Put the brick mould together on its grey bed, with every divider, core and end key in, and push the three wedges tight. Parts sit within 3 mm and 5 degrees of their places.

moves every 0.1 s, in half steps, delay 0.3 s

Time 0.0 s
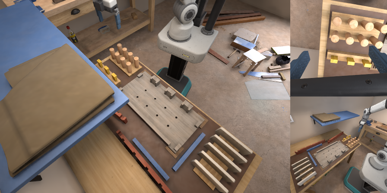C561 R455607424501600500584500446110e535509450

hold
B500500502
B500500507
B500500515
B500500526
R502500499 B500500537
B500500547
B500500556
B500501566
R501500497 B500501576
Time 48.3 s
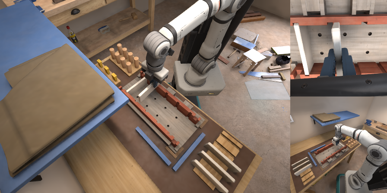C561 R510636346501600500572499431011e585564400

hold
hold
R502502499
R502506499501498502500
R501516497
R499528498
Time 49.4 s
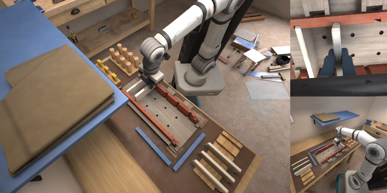C561 R508644348500600501569500428011e582564399

R500526500
R500512500
hold
hold
R500500500
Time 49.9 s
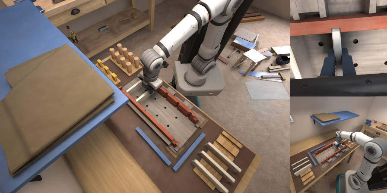C561 R508656348500600500569500428011e580565397

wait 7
R500500500500500500519
hold
hold
hold
R500494500
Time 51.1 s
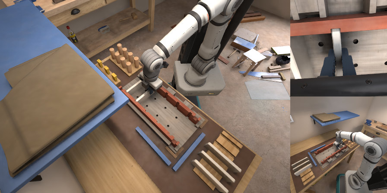C561 R508656348500600500569500428013e580565397

R500474500
R505456497500498500500
R518448484500490500500
R534454464500478500500
R551468445500468500500
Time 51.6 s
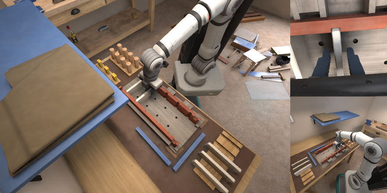C561 R507654348500600500569500428030e580564397

R561482436500462500500
R565494431500460500500
R565498431500460500500
R565500431499460498500
R565500431499458498500
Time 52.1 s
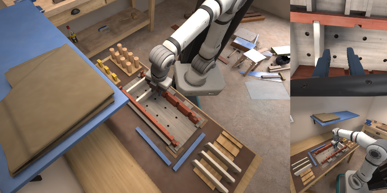C561 R517644338500600500582500443030e585564398

R565500431499458498500
R565502431500460500500
R565504431500460500500
R565504431500460500500
R564504432499460498500
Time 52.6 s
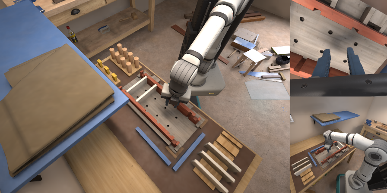C561 R533644320500600500597500476030e586564394

R564504432499460498500
R565506431499460498500
R565508431500460500500
R566508433500458500500
R566508433500458500500
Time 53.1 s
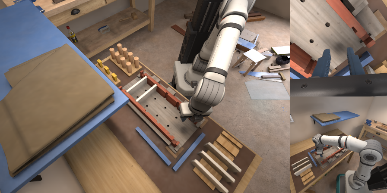C561 R550645303500600500599500511030e586566386

R565510431497460499500
R564512432497460499500
R562514433499460498500
R559520440500464500500
R544534454500474500500
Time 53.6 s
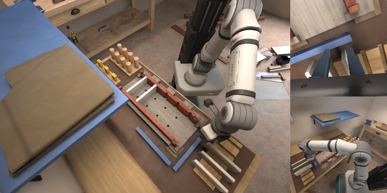C561 R566647285499600501589500546030e587569374

R527544471500484500500
R509544488499492498500
R502536496
R501520502
hold
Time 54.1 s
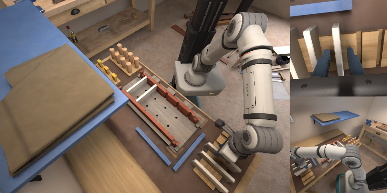C561 R579654272499600501573500568030e590574362

hold
R498498501
hold
R500500500500500500470
hold
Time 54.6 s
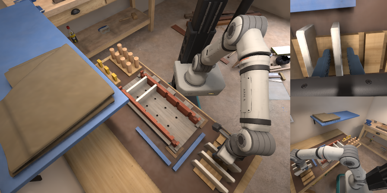C561 R579659271500600500572500569030e590575360

hold
hold
hold
hold
hold
R498484501
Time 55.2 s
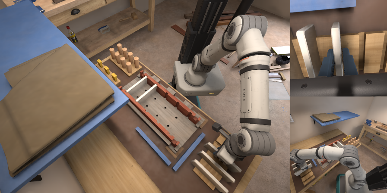C561 R579659271500600500572500569012e590575360

R498462501
R490444511500508500500
R476440526500520500500
R463444542500530500500
R454452550500534500500
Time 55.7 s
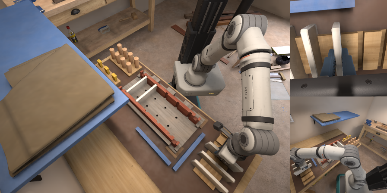C561 R579654272500600500573500569011e590574361

R450460552500536500500
R450466552500538500500
R451472554500538500500
R450474552500538500500
R450476552500538500500
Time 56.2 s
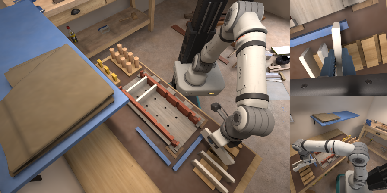C561 R570643281500600500587500549011e588570372

R450478552500538500500
R451482554500538500500
R450482552500538500500
R450484552503538501500
R450486552503538501500
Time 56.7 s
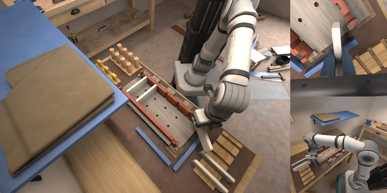C561 R556636296500600499599500514011e587566383

R451490554500538500500
R451492554500538500500
R450492552500538500500
R450496552500538500500
R450498552500538500500
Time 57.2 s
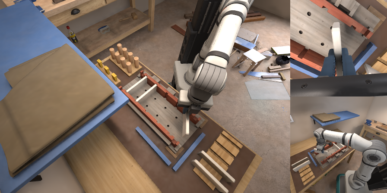C561 R544633310500600500598500480011e587565391

R450502552500538500500
R452508551501538502500
R454512550501536502500
R458514545500532500500
R464518537500526500500
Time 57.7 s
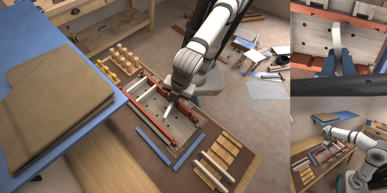C561 R531633323501600499586499449011e587564397

R473520529500522500500
R480518522501516502500
R488514515500510500500
R494506506
hold
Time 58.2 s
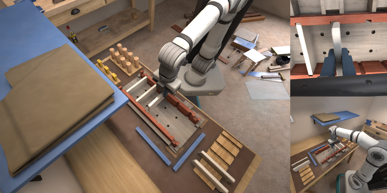C561 R522637333500600499570500429011e587564399

hold
R499502498
R498506497503498501500
R498516497
R499526498
R499540503
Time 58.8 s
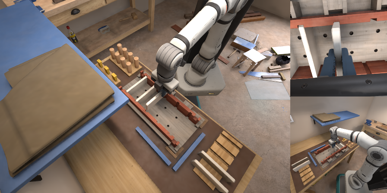C561 R521639334500600500569500427011e586564399

R498552501
R500556500
R500552500
R501540502
R500528500
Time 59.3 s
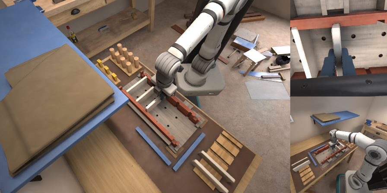C561 R520647334500600501569500428011e585564397

R500514500
hold
R500502500
hold
R500502500500500500519
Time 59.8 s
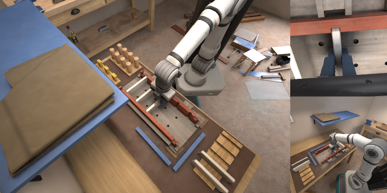C561 R521656334500600501569501428011e583564395

hold
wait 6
R500496500
R500474500
R501452497500498500500
R512442485500490500500
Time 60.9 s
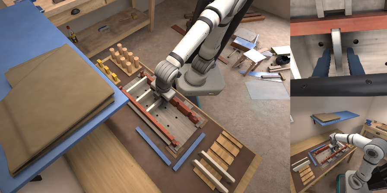C561 R521656334500600501569501428030e583564395

R523450469500480500500
R536468452500470500500
R541484441500464500500
R544494435499460498500
R544496435499458498500
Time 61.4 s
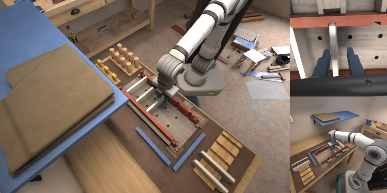C561 R523646331500600501574501433030e585564396

R545498436500458500500
R545500436500460500500
R545502436500460500500
R545504436499460498500
R545502436499460498500
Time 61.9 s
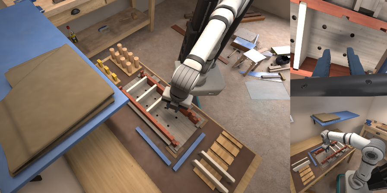C561 R533644315500600501592501462030e584565391

R545504436500460500500
R544504435500460500500
R544506435500460500500
R544506438499460498500
R545508436499460498500
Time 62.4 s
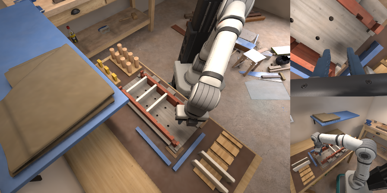C561 R545644299500600501600500496030e583567381

R545508436498460501500
R545510436498458501500
R545510436500460500500
R544512438500460500500
R544514438500460500500
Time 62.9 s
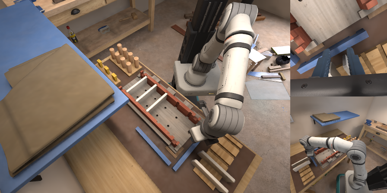C561 R556646282500600501595500532030e583571370

R542518443499464498500
R532532457499472498500
R518544472500482500500
R509544488
R502538496
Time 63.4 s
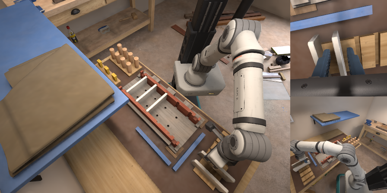C561 R567649267500600501578500563030e585577357

R500522500
hold
hold
hold
hold
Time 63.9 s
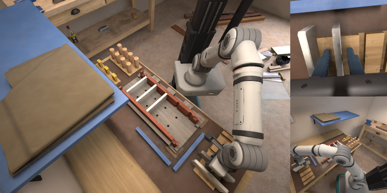C561 R570659263500600501573500569030e585580352

R498500501500500500470
hold
hold
hold
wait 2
R500496500
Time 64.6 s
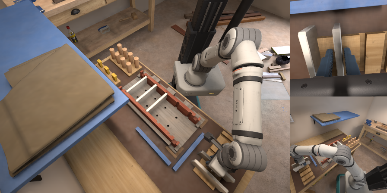C561 R570659263500600501573500569020e585580352

R501474502
R499450506498502501500
R488440519497514499500
R477444535499528498500
R470454547502536499500
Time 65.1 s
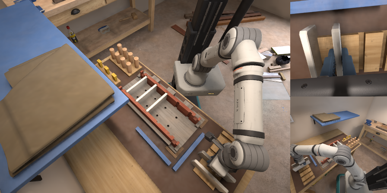C561 R570656263499600501573500568011e586580352

R469464552502540499500
R466472552500540500500
R466476554500540500500
R467478553500540500500
R466482552500542500500
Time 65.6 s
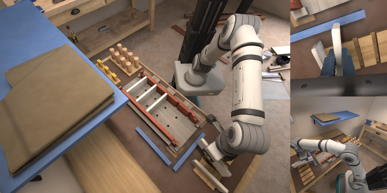C561 R564644273500600500589500546011e585575362

R466484552500542500500
R467486553502540499500
R469488552502540499500
R466488552500540500500
R466490552500540500500
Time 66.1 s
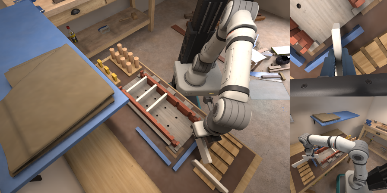C561 R555639286500600500599500512011e584569373

R467490553500540500500
R466492552502542499500
R466494552500542500500
R466498552500540500500
R469498552500540500500
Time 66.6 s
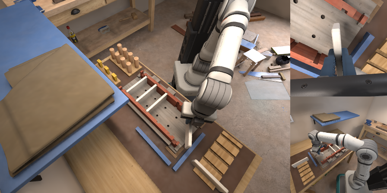C561 R547637300501600500597499476011e584566383

R468500551502540499500
R469504548502538499500
R473506543500532500500
R477506535500528500500
R482506528501522502500
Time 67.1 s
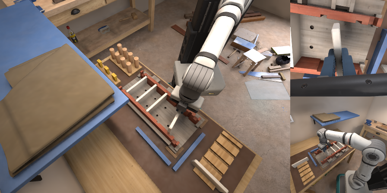C561 R539637313501600500582499443011e585565391

R487506520501514502500
R493504511500508500500
hold
hold
hold
